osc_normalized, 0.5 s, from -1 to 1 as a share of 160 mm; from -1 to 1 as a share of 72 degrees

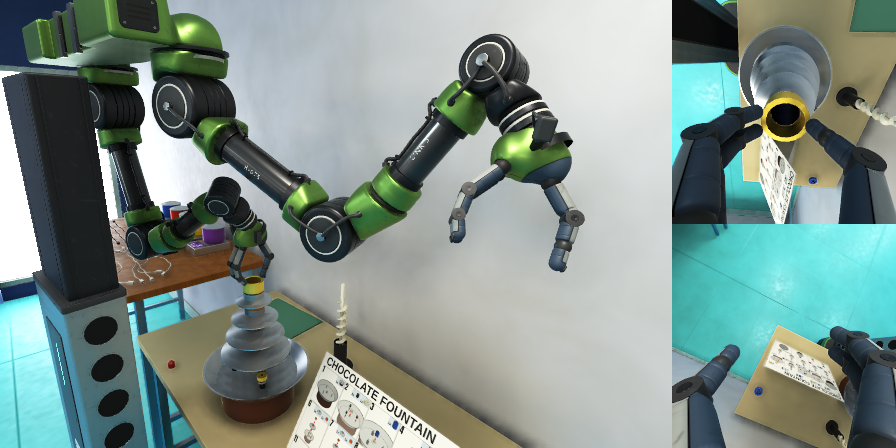R 137 -827 669, -52 -4 -85, -38 91 19, 97, tips 0 -58 146, 12 56 147, -12 56 147. L 231 -178 396, 0 0 -100, 100 -9 -1, 45, tips 0 32 145, 12 -30 146, -12 -30 146. Base. Camera -315 -952 810, 72 63 -28, 66 -75 2

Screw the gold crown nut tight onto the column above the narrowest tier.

[0.000, 0.002, 0.001, 0.000, 0.000, 0.000, -0.54, 0.000, 0.000, 0.000, 0.000, 0.000, 0.000, 0.000, 0.000, 0.000, 0.002, 0.005, -0.006, 0.002, 0.002, -0.669, 0.44, 0.000, 0.000, 0.000, 0.000, 0.000, 0.000, 0.000, 0.000, 0.000, 0.000, 0.000, 0.000]
